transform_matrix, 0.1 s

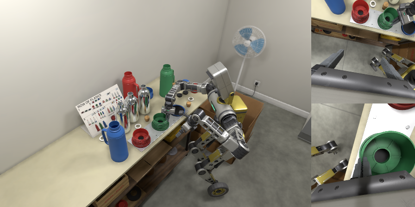R 441 -114 857, 8 24 -97, 95 -32 0, 3. L 405 245 1111, 27 -32 -91, -77 -64 0, 110. Base. Camera 696 1131 2106, -9 -76 -64, -99 12 0
right matrix: 0.308 0.948 0.083 0.441 0.917 -0.319 0.240 -0.114 0.254 0.002 -0.967 0.857; gripper: 0.003
left matrix: 0.583 -0.766 0.270 0.405 -0.695 -0.642 -0.324 0.245 0.421 0.001 -0.907 1.111; gripper: 0.110
base: 0.000 0.000 0.000

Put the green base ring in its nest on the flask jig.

right matrix: 0.308 0.948 0.085 0.440 0.917 -0.319 0.240 -0.114 0.254 0.004 -0.967 0.849; gripper: 0.000
left matrix: 0.583 -0.766 0.270 0.405 -0.695 -0.642 -0.324 0.245 0.421 0.001 -0.907 1.112
